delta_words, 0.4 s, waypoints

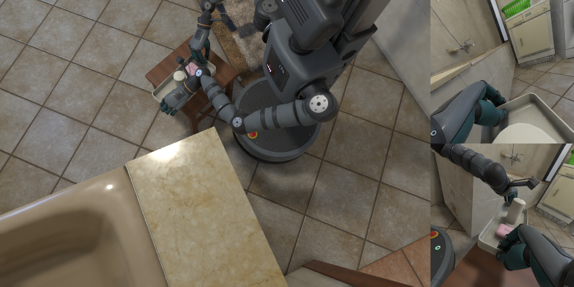R -46 1135 728, 21 93 -31, -64 -11 -76, 0, tips 16 40 124, 21 52 125, 5 51 125, -13 52 121, -26 50 109. L -213 1134 509, -45 89 -3, 62 34 71, 0, tips 15 -41 124, 21 -53 126, 5 -52 125, -12 -51 122, -28 -53 109. Camera 1576, 0 96 29, 100 0 0

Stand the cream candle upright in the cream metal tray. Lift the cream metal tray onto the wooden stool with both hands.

R down 40 near 1 tipaway 0 open 1t506539477i497479489m500490494r501497499l501497499 L down 41 ccw 1t504463478i498523489m500509496r502510495l502504499
